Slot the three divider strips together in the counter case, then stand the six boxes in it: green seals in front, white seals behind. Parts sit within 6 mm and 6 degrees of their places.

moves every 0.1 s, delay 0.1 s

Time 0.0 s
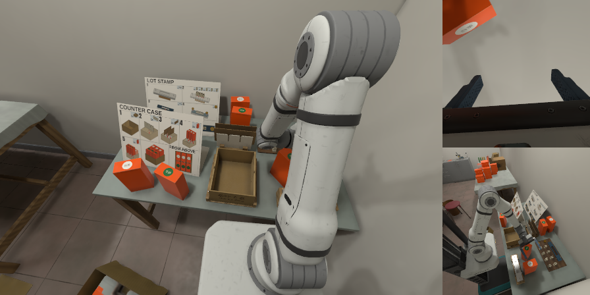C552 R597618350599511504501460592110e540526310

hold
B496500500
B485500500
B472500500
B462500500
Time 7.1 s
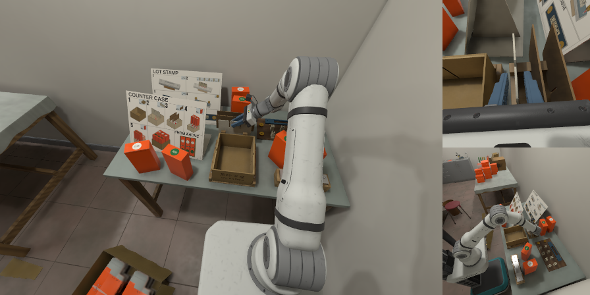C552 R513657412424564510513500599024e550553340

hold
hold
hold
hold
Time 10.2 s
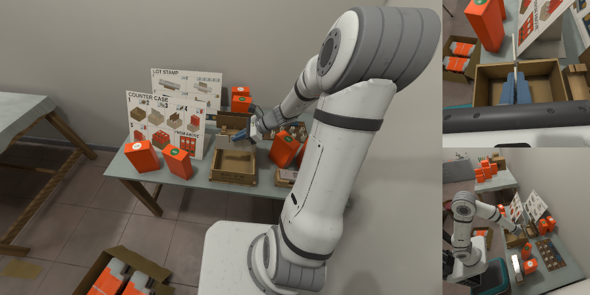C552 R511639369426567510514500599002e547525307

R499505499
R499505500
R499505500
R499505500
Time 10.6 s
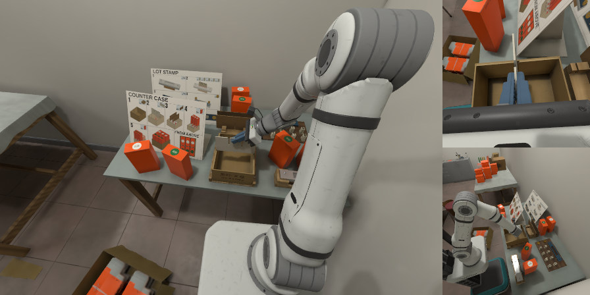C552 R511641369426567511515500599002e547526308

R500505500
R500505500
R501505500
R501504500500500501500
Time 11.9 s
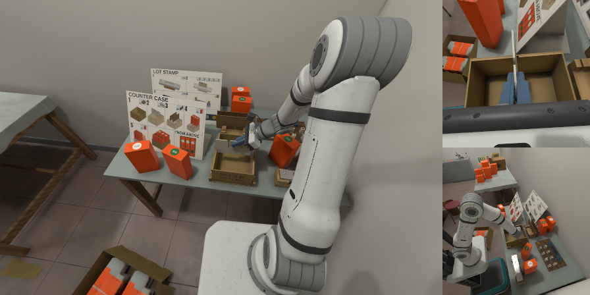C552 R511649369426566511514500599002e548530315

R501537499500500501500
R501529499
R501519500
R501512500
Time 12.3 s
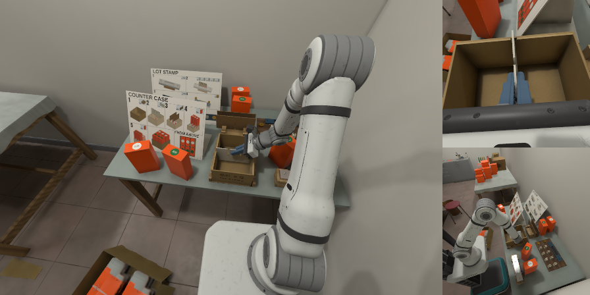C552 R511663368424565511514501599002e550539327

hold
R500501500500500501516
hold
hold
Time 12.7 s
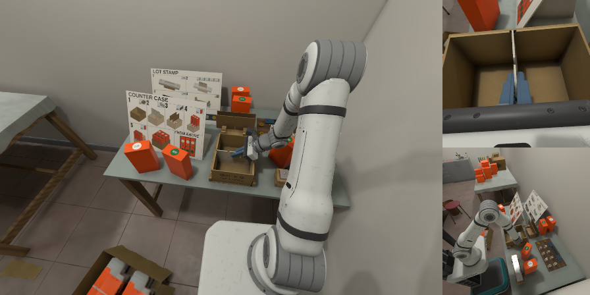C552 R511666369424564511515501599002e551541329

hold
hold
hold
hold
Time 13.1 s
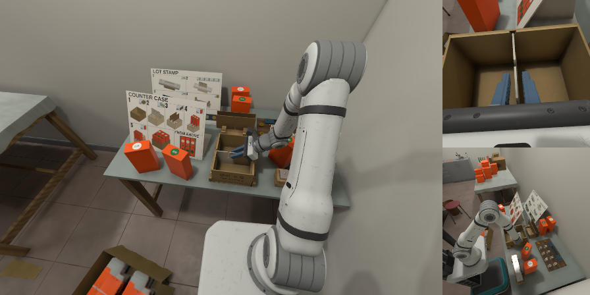C552 R511666369424564511515501599018e551541330

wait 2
R500488499
R500474500500501500500
R501461501500506499500
R502457503500511499500
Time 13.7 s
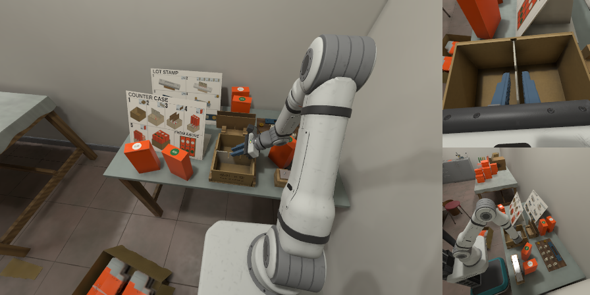C552 R511660369424564512516501599018e551538326

R504459504500516500500
R506464506499518500500
R508467507499520500500
R509468508499520499500
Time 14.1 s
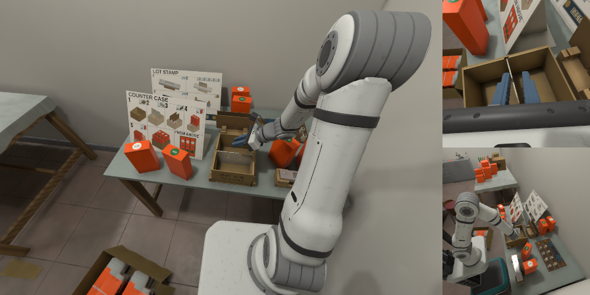C552 R513644371429565528538501593018e548526310

R510469508499520499500
R512469509499519499500
R514470510500519499500
R515470510500520499500
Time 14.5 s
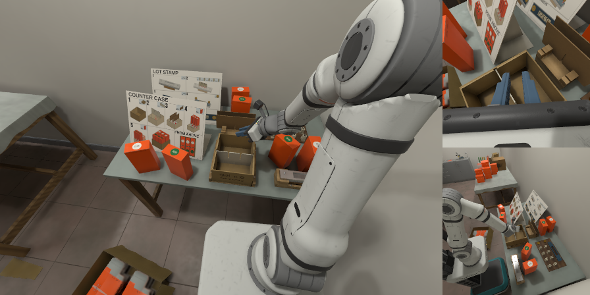C552 R518631374441567545562502579018e545519293

R514470510499520500500
R512469511499520500500
R508469512500520499500
R503470511500520499500
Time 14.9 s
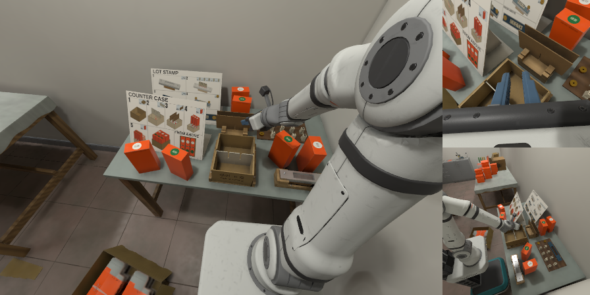C552 R523619379456568559581502558018e542515279

R493474510499519499500
R485481510499519500500
R479492509499518500500
R479504506499518500500
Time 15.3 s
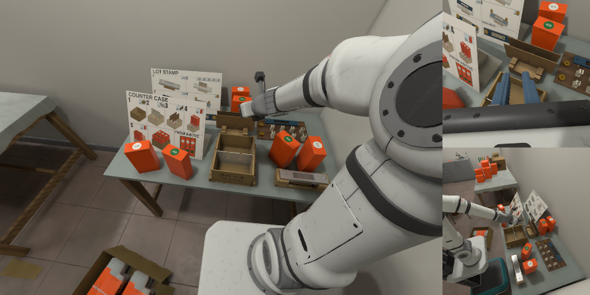C552 R520610383474569568594502534018e540514269

R485510504499514499500
R492511502500510500500
R497514502500510500500
R499522501500514500500
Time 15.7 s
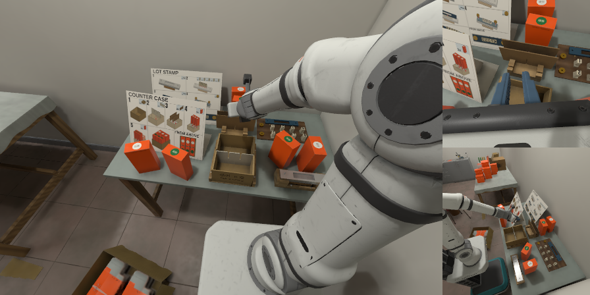C552 R515614384488570570599501516018e538514272

R500531501500517500500
R502537500500519500500
R502539500499517500500
R501537500499511500500
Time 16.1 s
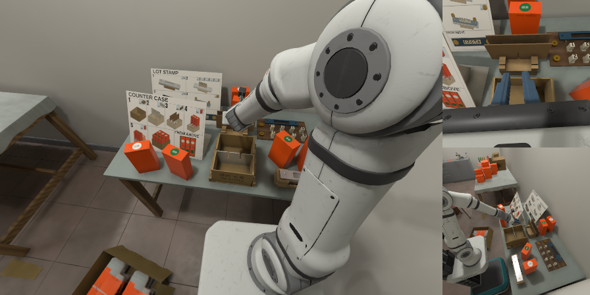C552 R515627384506570571600500492018e533516282

R501529500
R501516500500501500500
hold
hold
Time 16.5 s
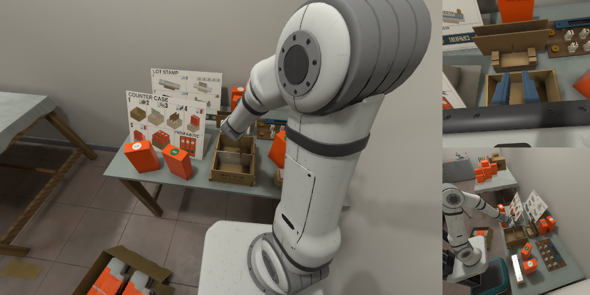C552 R516637384511571570599500485018e528519293

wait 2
B499500500
B494500500
B482500500
B470500500
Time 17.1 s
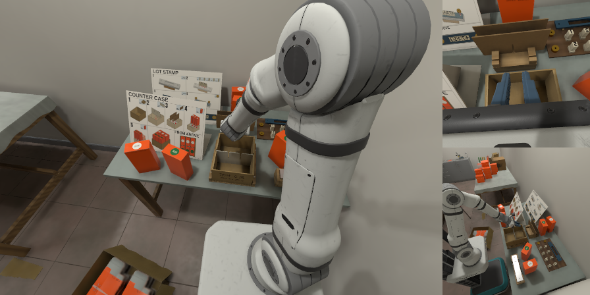C552 R515637384510571570599500485018e528519292

B462500500
B461500500
R500500500 B466500500
B477500500
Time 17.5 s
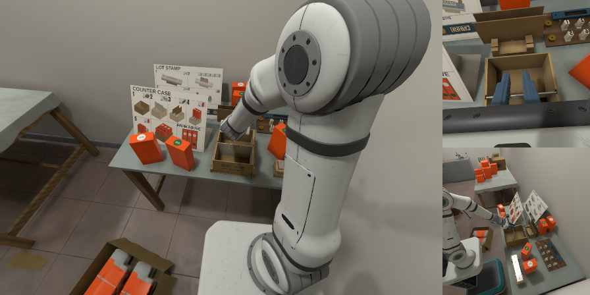C552 R515637385510571570599500485018e528519293

hold
hold
hold
hold
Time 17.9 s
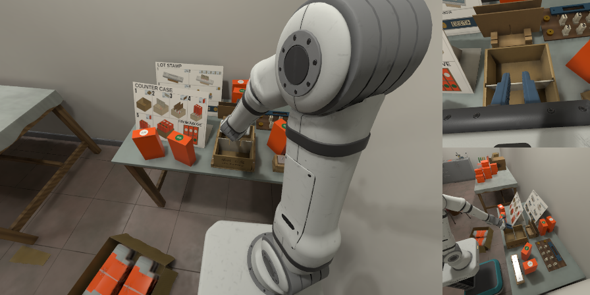C552 R515637384510571570599500485018e528519292

hold
hold
hold
hold
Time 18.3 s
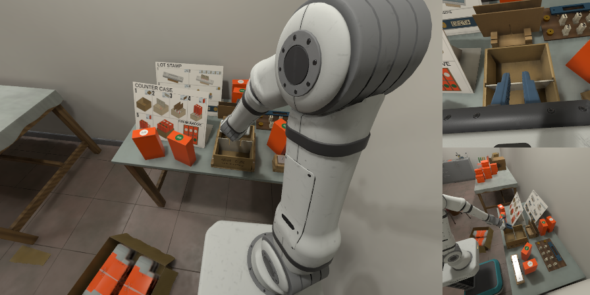C552 R515637384510571570599500485018e528519293

R500484501500498500506
R500468503500495500500
R501457508501489500500
R502458516501483500500
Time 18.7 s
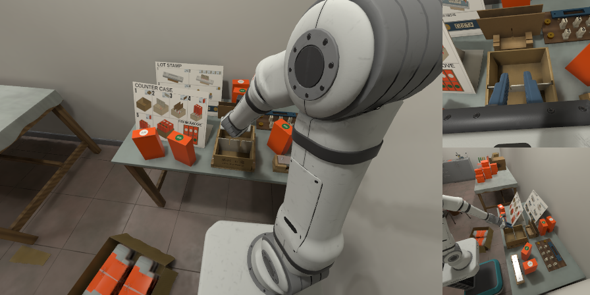C552 R515631385508571570599500488024e531518287

R502463526501480500500
R504470530500480501500
R505477532500481501500
R505481534501481500500
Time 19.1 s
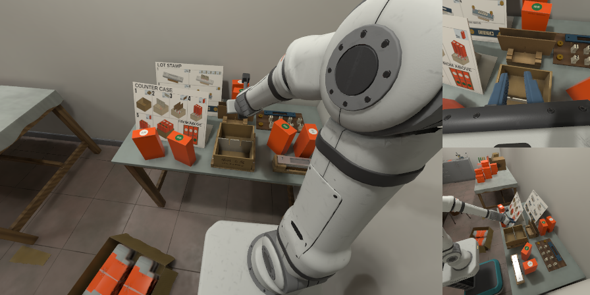C552 R516616394489570570599501514024e536516282

R505483537502481500500
R505486538502481501500
R506490539501480501500
R506493540501480501500
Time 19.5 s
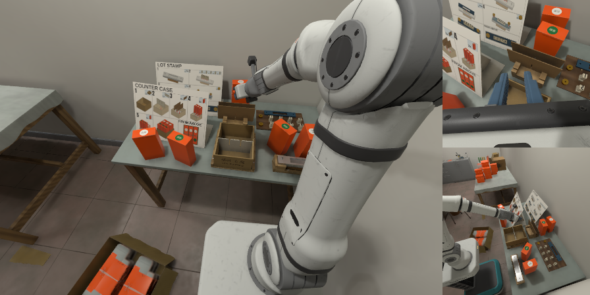C552 R518609409470569566592502540024e539518292

R507496540501480500500
R507499540501480501500
R507503540501480501500
R507506539502480501500
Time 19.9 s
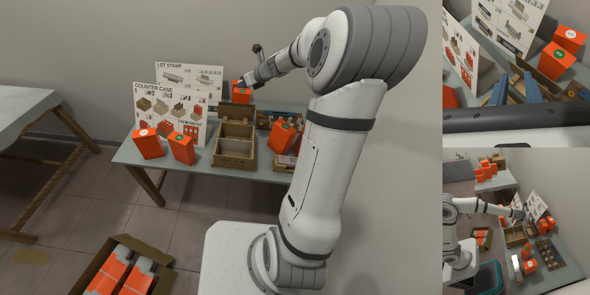C552 R520607425452568555576502564024e543526309

R506510537502481501500
R507512534501481501500
R506518531501482501500
R505524527501482501500
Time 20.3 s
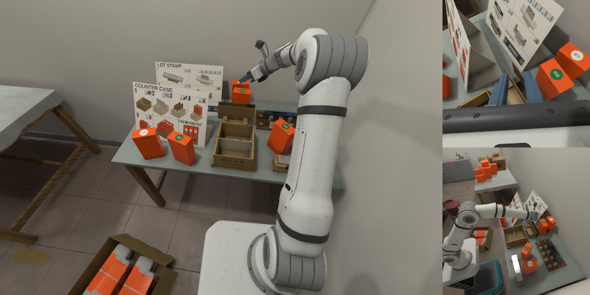C552 R523611440437566540556502583024e549541329

R503531520501481501500
R502537513502480501500
R501544505502481501500
R500548500501482501500
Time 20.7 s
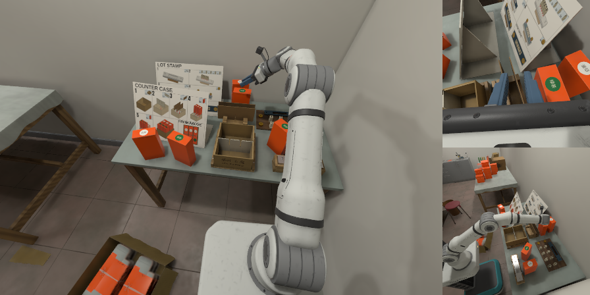C552 R524625449427565520528501596024e554567349

R499546498501487500500
R499541499501493500500
R500525499
R500511499
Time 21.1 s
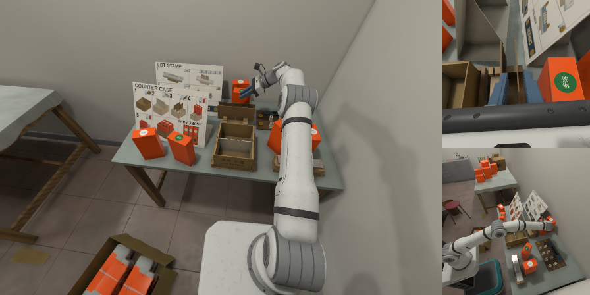C552 R524642448424564510512500599024e555579354

hold
hold
R500499500
hold
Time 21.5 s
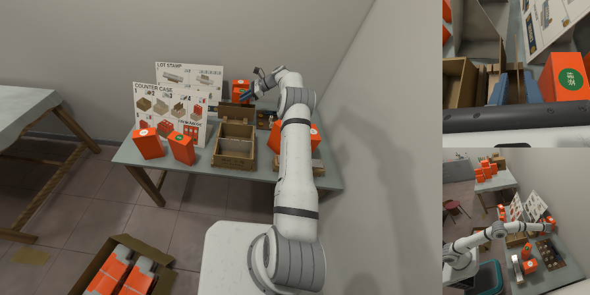C552 R524644448424564510512500599024e555580354

R500505500
R500518501
R500528502
R500530502
R500522501500501500500
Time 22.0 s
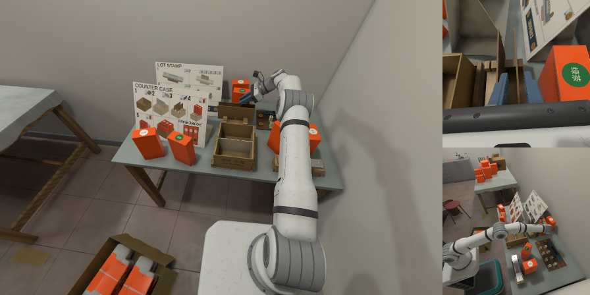C552 R524651449424564509512500599024e556584356

R500511500
hold
hold
R500500500500500500476
hold
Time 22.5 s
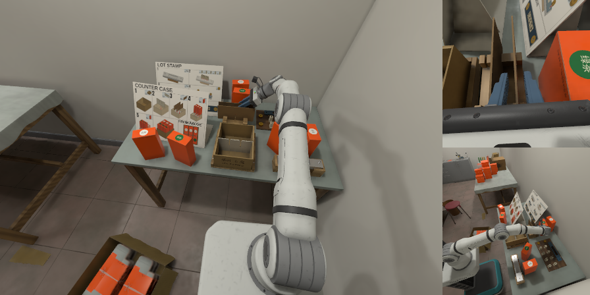C552 R524656449424564510513500599024e556587356

hold
hold
R500499499
hold
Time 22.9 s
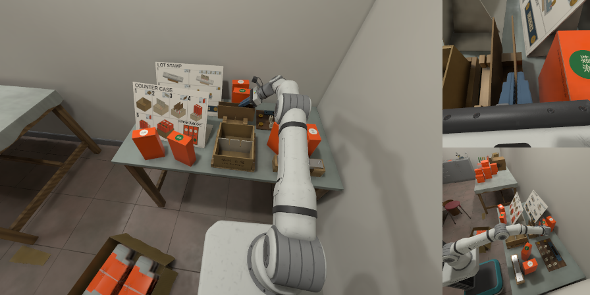C552 R524657449424564510513500599003e556587357

hold
hold
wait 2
R500487500
R500472500
